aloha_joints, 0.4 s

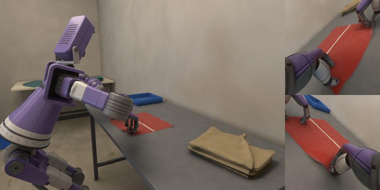R joints 103 66 -98 140 31 -63 69, 405 -150 815, 0 0 -100, 94 33 0, 0, tips 13 40 124, 17 50 125, 3 49 125, -12 47 122. L joints 104 58 -98 138 32 -66 70, 411 107 815, 0 0 -100, -92 39 0, 44, tips 15 -17 125, 21 -76 126, 4 -76 125, -13 -76 122. Torso joints 360. Base. Camera -15 -1122 1273, 45 87 -22, 89 -46 -1
[1.812, 1.005, -1.712, 2.412, 0.559, -1.150, 1.222, 0.46, 0.015, -0.017, 0.125, 0.021, -0.076, 0.126, 0.004, -0.076, 0.125, -0.013, -0.076, 0.122, 1.801, 1.158, -1.716, 2.447, 0.547, -1.091, 1.197, 0.00, 0.013, 0.040, 0.124, 0.017, 0.050, 0.125, 0.003, 0.049, 0.125, -0.012, 0.047, 0.122, 0.360, 0.000, 0.000, 0.000]

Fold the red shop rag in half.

[1.803, 0.999, -1.714, 2.403, 0.550, -1.147, 1.223, 0.44, 0.015, -0.020, 0.125, 0.021, -0.075, 0.125, 0.004, -0.075, 0.126, -0.013, -0.074, 0.122, 1.798, 1.158, -1.718, 2.442, 0.545, -1.087, 1.194, 0.00, 0.017, 0.060, 0.116, 0.019, 0.036, 0.120, 0.004, 0.043, 0.122, -0.012, 0.047, 0.122, 0.360, 0.000, 0.000, 0.000]
